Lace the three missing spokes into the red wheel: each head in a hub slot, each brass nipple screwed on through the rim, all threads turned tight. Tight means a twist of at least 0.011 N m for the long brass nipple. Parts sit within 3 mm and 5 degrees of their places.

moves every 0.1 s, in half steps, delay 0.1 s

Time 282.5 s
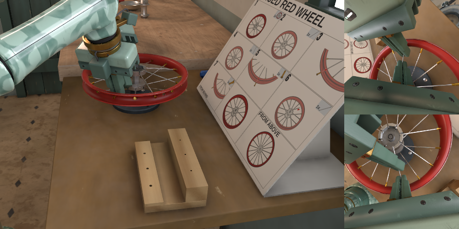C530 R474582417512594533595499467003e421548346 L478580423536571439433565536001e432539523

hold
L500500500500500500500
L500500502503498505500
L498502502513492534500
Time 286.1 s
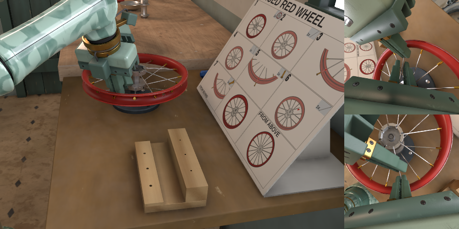C530 R474582417512594533595500467003e421548346 L478579423538568438437569536010e431539524

L499504504524484569500
L493504504533478591500
L488502502539476604500
L486498503540476608500
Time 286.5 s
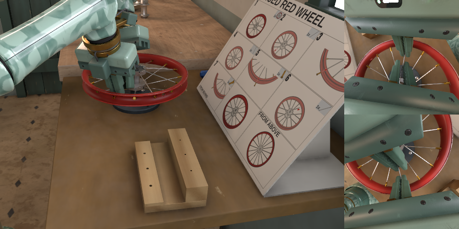C530 R474582417512594533595499467003e421548346 L477581424502589455408520534010e439534514

L486494503538476607500
L488494502534478595500
L492492500526482580500
L495494497516488548500
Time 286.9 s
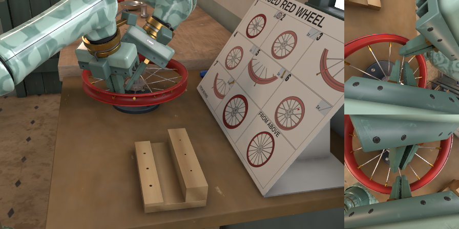C530 R474582417512594533595500467003e421548346 L475580424442577472419444515010e450531489

hold
L498500502502500502500
L498500502
hold
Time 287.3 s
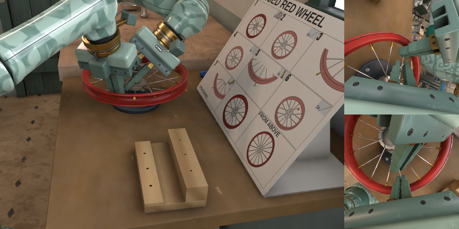C530 R474582417512594533595499467003e421548346 L475579424433569473427432510010e452533479

hold
hold
L498498498500500500490
hold
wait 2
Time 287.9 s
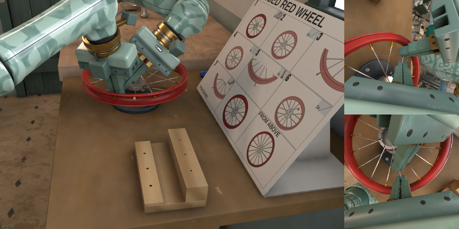C530 R474582417512594533595499467003e421548346 L475579424433569473427432509000e452532479

L498500498500502498500
L498500500495504487500
L500502500491506473500
L502502500486508460500
L502502500484512452500
